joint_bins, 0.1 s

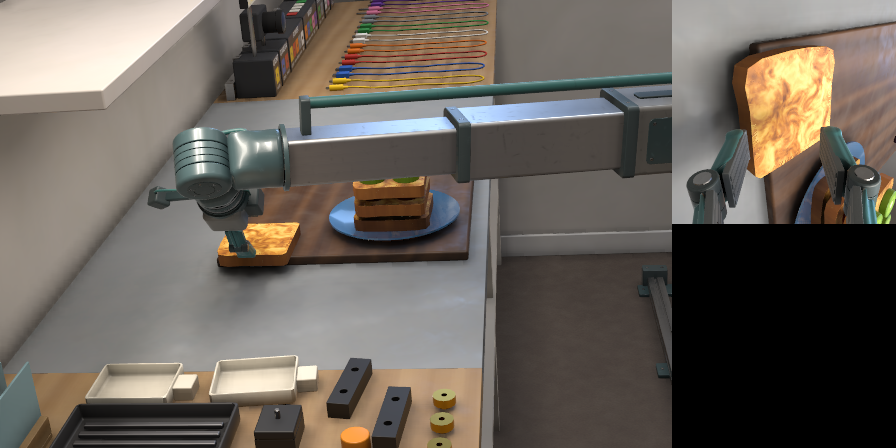R joints -18 94 193 194 -44 -105 9, 857 96 923, 1 -71 -71, 1 -71 71, 50. Torso joints 535. Base. Camera 446 1508 1538, 18 -90 -39, -98 -15 -10

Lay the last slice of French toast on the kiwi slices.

125 124 129 129 115 126 129 132 128 128 128 128
